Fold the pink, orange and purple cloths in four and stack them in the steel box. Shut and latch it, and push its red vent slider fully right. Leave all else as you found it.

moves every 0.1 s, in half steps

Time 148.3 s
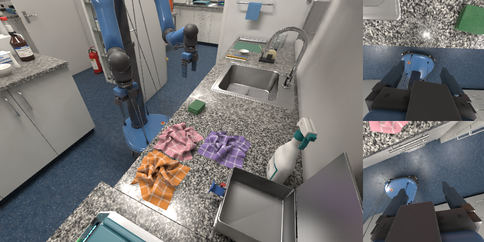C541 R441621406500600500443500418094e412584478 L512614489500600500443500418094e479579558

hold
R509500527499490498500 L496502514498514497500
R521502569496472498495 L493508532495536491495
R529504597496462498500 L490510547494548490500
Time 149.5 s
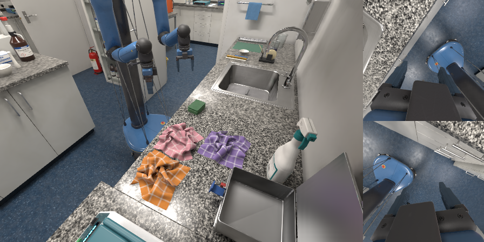C541 R457623460504600496516495401079e398590511 L506620514507600495400507502081e468589583

R531506600501460502497 L490512547504552500495
R531506600501460502500 L490510547505552501500
R532506599501460502500 L490510547505552501500
R532504599502460503500 L489512545505552501500
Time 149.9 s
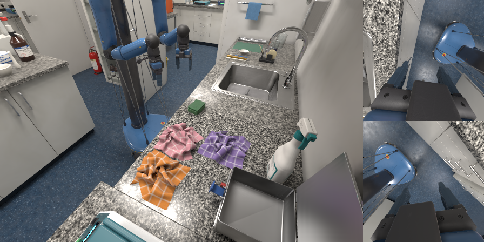C541 R464625483503600497545496411076e392590513 L504622525504600496409505541076e464590591

R532504599502458503495 L489512545505552501495
R533506601504458502500 L490512547503552501500
R533506601503460501500 L490512547503552501500
R528504588502466499500 L492510542503546501500
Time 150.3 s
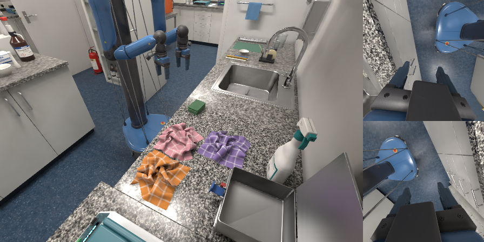C541 R471626504502600498571497429071e393590511 L502625535502600498432503573071e460590600

R520502567502474499500 L495506531503536501500
R514502540500484500500 L497504518501522502500
L499502505500508500500
R504500502
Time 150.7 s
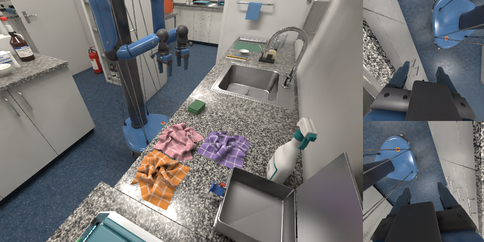C541 R473626512502600497577497437071e395590510 L501626539502600498442503582071e457590603

hold
hold
B501498500
B503494501
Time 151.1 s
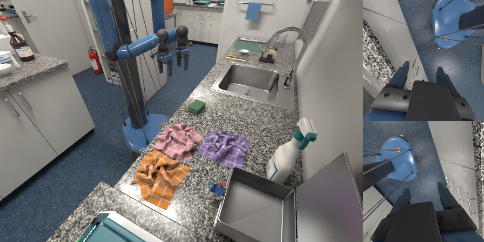C541 R473626511502600498577497436071e396590510 L501626538502600498442503581071e457590603

R499500498 B505487503
B508480505
B511474506
B514468506
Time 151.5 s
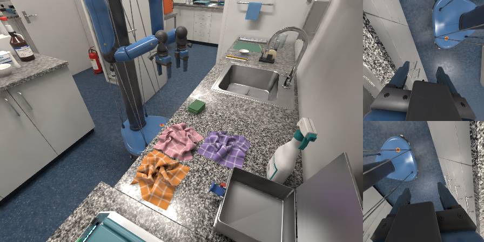C541 R472626502502600498578497438071e395590501 L500626530502600498441503580071e455590595

B516463507
B518458509
B520454511
B522449511
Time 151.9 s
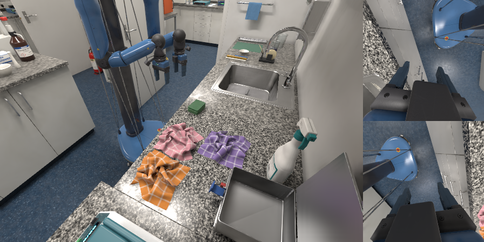C541 R470626483502600498580497440071e392590481 L497626511502600498438503579071e450590576

B524445512
B525442513
B527440513
L499500498 B527438513
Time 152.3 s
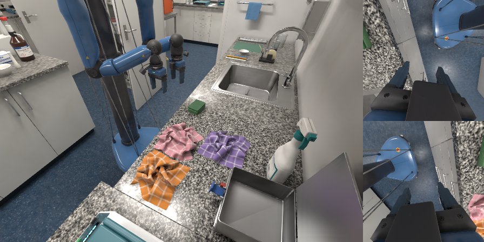C541 R468626457502600498582497443071e391590453 L493626486502600498435503576071e445590550

B528436514
B528435514
B528435514
B528435514
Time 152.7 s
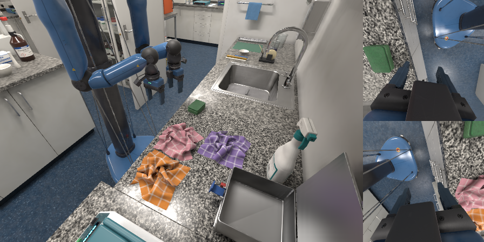C541 R466626429502600498585497447071e390590421 L491626459502600498432503573071e440590521

B528437514
B527439513
B526441513
B525443512
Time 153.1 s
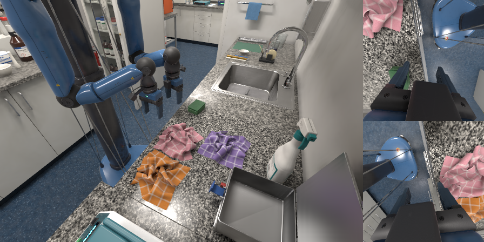C541 R467626402502600498587497450071e390590391 L490626433502600498429503571071e436590493

B523447512
B521451511
B519456510
B517460508
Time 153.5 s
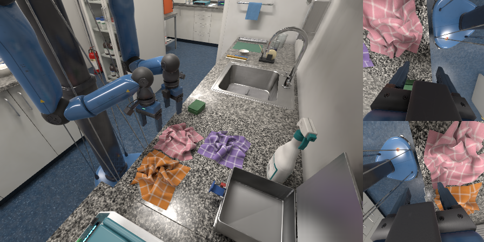C541 R468626381503600499588497453071e392590367 L490626413502600498427503568071e434590470

B514465507
B512471506
B510478505
R500498504500500500500 B507484504
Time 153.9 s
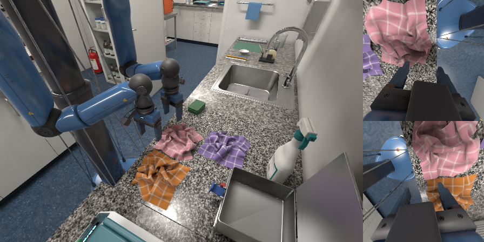C541 R468626369503600499589497454071e393590352 L490626401502600499426503567071e433590456

B504490502
hold
hold
hold
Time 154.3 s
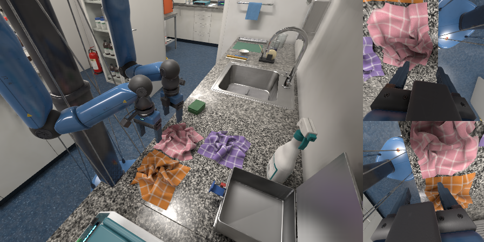C541 R469626368502600499589497455071e393590349 L490626400502600498426503567071e433590454

hold
R499500498
hold
hold
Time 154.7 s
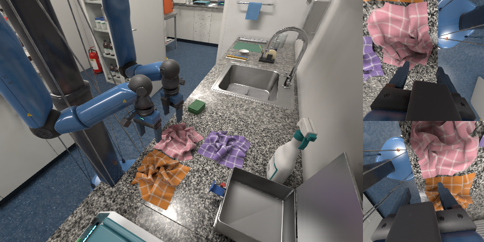C541 R468626368502600499589497455071e393590349 L490626400502600498426503567071e433590454

hold
hold
hold
R508524509500500500476 L504524511500512500476
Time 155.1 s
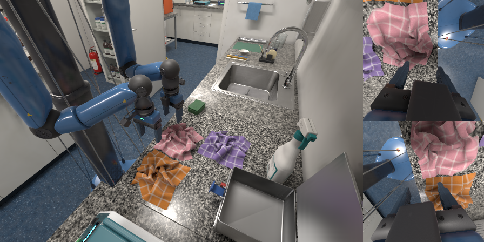C541 R469626368503600499589497455071e393590349 L490626400502600498426503568071e433590454

R515548514500498500460 L509548520500522500460
R517556513499498498460 L510558522499524498460
R514556513499500498460 L508556518499520498460
R508550509 L504550514500512500500
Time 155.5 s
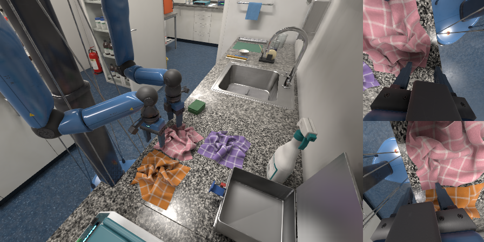C541 R472639371503600498589497455053e394590350 L492639405502600498438503579052e429590456

R502542503502500499470 L501542506500504500471
R500530500 L500530500
R499518498 L499518498
R499512498 L498512501500500500500
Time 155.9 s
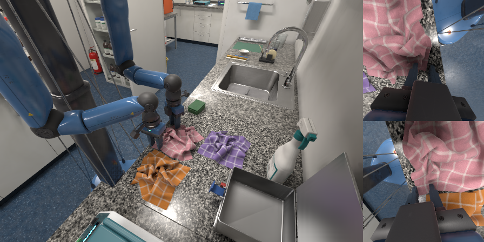C541 R472644372504600499589496455030e394590350 L492644405503600497439504579030e429590456

hold
R499512498499500503500
hold
hold
hold
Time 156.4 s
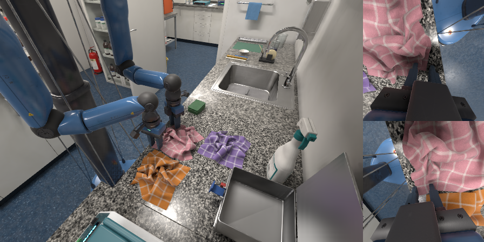C541 R472644372504600498589496455030e394590350 L492644405503600496439505579030e428590457

R501512497497500495500 L500512500496500498500
R501512497494500490490 L501512497490500494488
R502512496494500490490 L501512497493500495500
R506512494496500493490 L502512496495500496480
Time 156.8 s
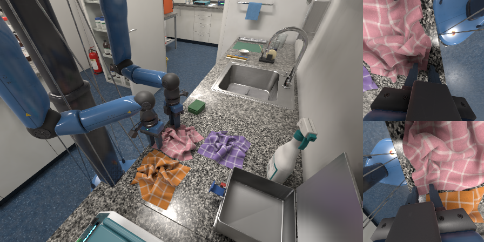C541 R472643372510599495589489456030e392590349 L492643406507599492439510579024e425589459

R508514493497500495500 L507512489494500497500
R509512492498500497490 L509512488496500498495
R509514492498500497490 L509512488496500498494
R509512492496500498495 L507512492
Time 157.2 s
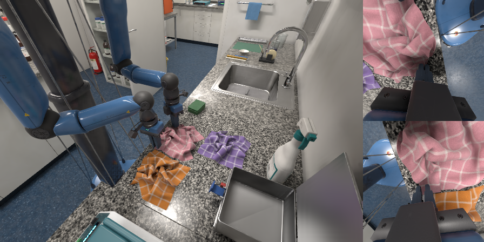C541 R473643371513599494589486456010e391590348 L493643404509599488440515579002e425589459

R504512495497500499495
R502512496500500500495 L503512498
L503512498
R502506496499500503500 L503508498
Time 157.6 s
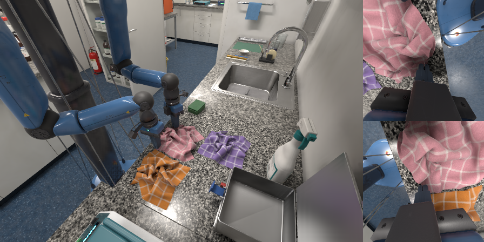C541 R474644371514599494589485456001e391590348 L493643404509599488440515579002e425589459

R502492496502500508500 L503494498507500505500
R502476496505500513500 L503476498512500509500
R503466498506500515500 L502468499513500511500
R500468500505500513500 L500470500512500509500
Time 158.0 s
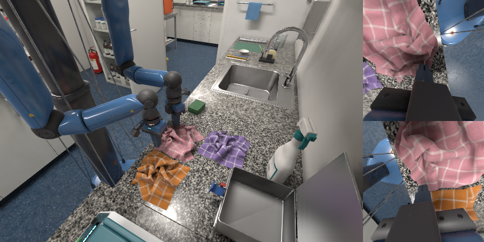C541 R474639370506600497589494456001e395591350 L494639403504600495440506579002e429590456

R498480501 L498480501
R498494501501500502500
hold
hold
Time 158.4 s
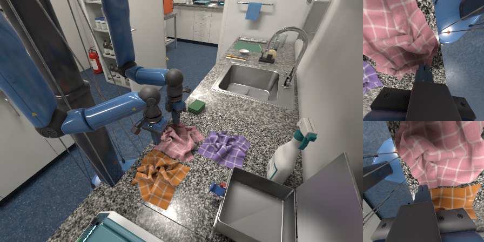C541 R474637370502600499590497456001e397590350 L493637403502600498439503580002e431590455

hold
R498496501500498500509 L513510486
R497492502500498500519 L522518471500500500505
R494492501500498500500 L522518471
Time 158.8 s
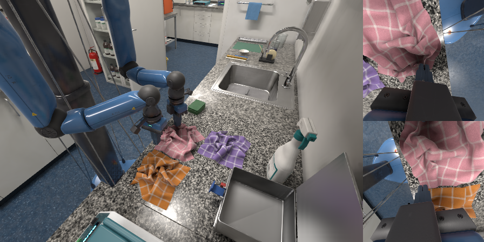C541 R474636371502600499590497456001e396590350 L496639400502600498439503580002e434590452

R494492501500496500529 L517514478500500500514
R494492501 L511508487
R494492501500498500523 L504498495500500500515
R494490501500496500500 L500482500
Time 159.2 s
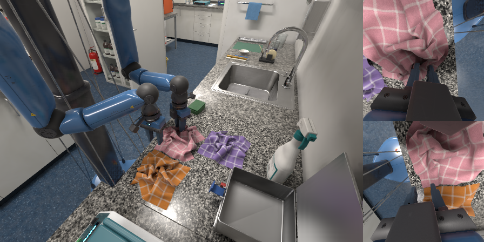C541 R472634371502600499591497458041e395590350 L499641397502600498439502580027e437590450

R495490503500496500510 L496470505500500500520
R495492503500496500500 L484460521
R494492501500496500504 L473458537500500500520
R496494500 L469466539
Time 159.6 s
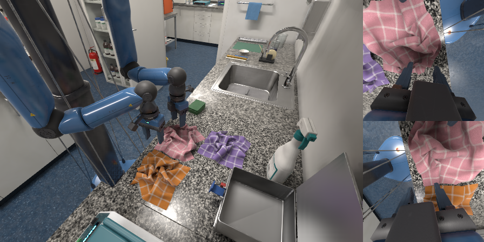C541 R471632371503600499592497461055e395590350 L496633401502600498439503580060e434590452

R496496500 L472476535
L484488521
R500498500 L494498506
hold
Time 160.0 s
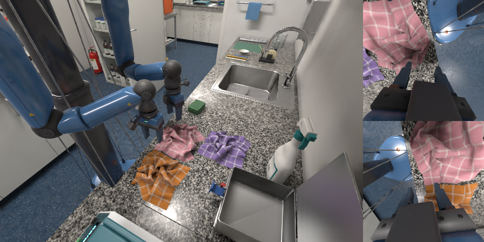C541 R471632371503600499592497462055e394590350 L491629406502600498439503580060e430590455

hold
hold
hold
R500510500500500500487 L498516504500506500483
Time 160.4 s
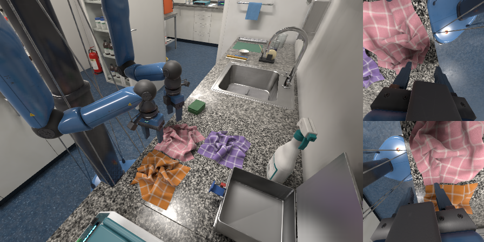C541 R471632371503600499592497462055e394590350 L492629406502600498439503580060e430590455

R500522500500502500475 L495532507497514499470
R500528500 L495538507497516499500
R500530500499502498500 L494540506500514500500
R500534500 L497538502
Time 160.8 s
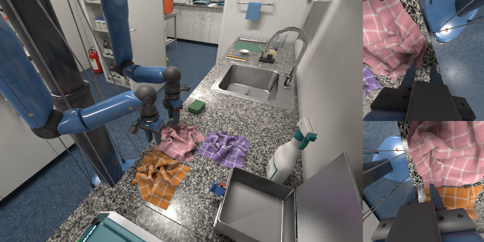C541 R471637371503600498592497460030e393590349 L491637407501600497448503585031e427590457

R500534500 L500536500
R500526500 L502528496499502498500
R500518500 L504518495
R500512500 L502512496500500500500
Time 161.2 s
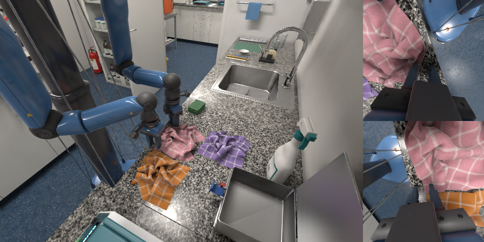C541 R471644371503600498592497460030e393590349 L491644407502600497450504586030e427590458

R500508500 L501508497
R500508500
hold
hold
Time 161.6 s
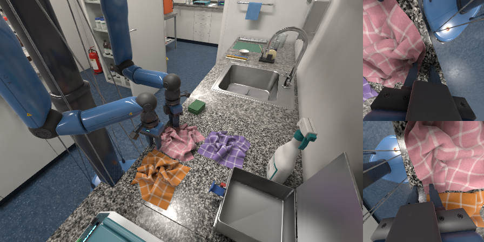C541 R471644371504600498592496460030e393590349 L491644407502600497450504586030e427590457

R500508500501500502497 L501508497501500502496
R502508499 L502508496501500502487
R503508498502500503488 L502508496
R505508497502500503480 L504508495501498502479
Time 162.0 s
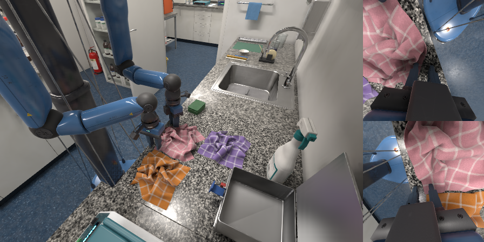C541 R471644371503600499592496460020e393590349 L491644406502600497450504586020e428590457

R507508496 L503508494
R505508497499500503487 L501510497501500502487
R505508497 L501510497
L502510499
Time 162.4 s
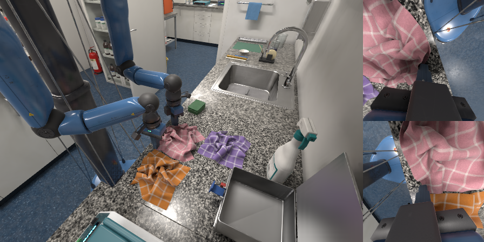C541 R472644371503600499592497460000e395590350 L492644405502600497449504586000e429590456

R505508497 L503510498
hold
L501508497
R502504499 L502506499
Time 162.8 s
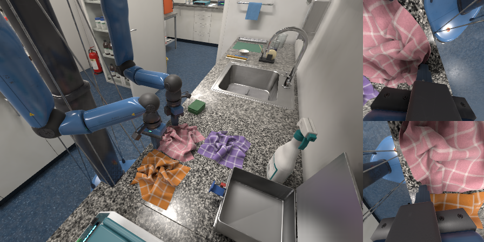C541 R473644371502600499592497460000e395590350 L492644405502600497449503586000e429590456

R502490499 L502490499
R502472499 L502474499
R502464499 L502466499
R500470500 L498468501
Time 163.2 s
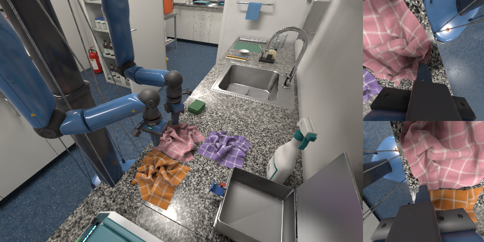C541 R473638370502600499592497460000e395591350 L492638404501600497449503586000e430590456

R498482501 L498482501
L500494500
hold
R502500499
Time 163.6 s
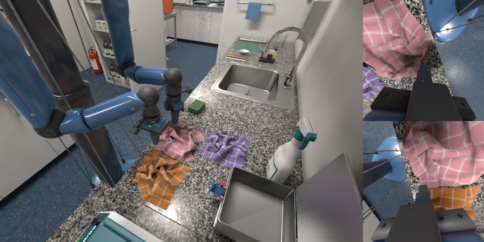C541 R473637370502600499592497460000e396590350 L492637405501600497449503586000e430590455

hold
hold
R509498495500502500510 L507498500500492500510
R520498491501504502519 L518498499499484498519
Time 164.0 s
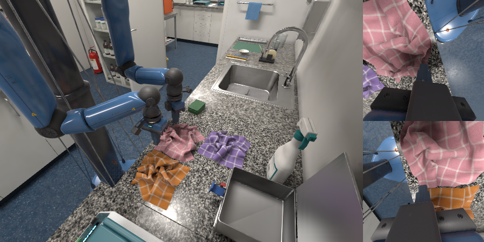C541 R474636370502600499591498459000e396590350 L493637405501600497446503584000e430590455

R525498488501504502500 L522498499499482498500
R525498488501504502528 L522498499499482498528
R523498489501504502500 L522498499499482498500
R519500489501504502516 L521500500499482498530
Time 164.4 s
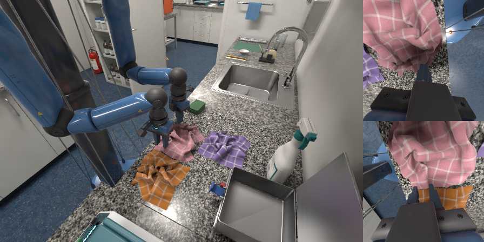C541 R480636367500600500590499456031e402590351 L499636404503600497435505576000e433590453

R515512494 L513512499499488498500
R507526496 L506524499499494498500
R503530498 L502530499
R500528500500500500490 L500528500500500500490
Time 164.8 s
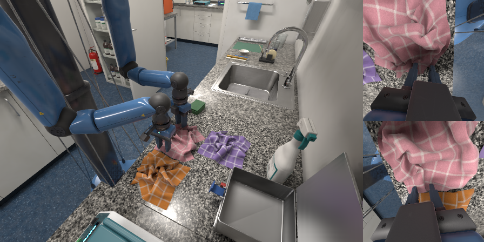C541 R482641366500600500590500456030e403590352 L500642404504600496431505572030e433590453

R500520500 L498522501
R500512500 L500514500
R500506500
R502504499500500500497
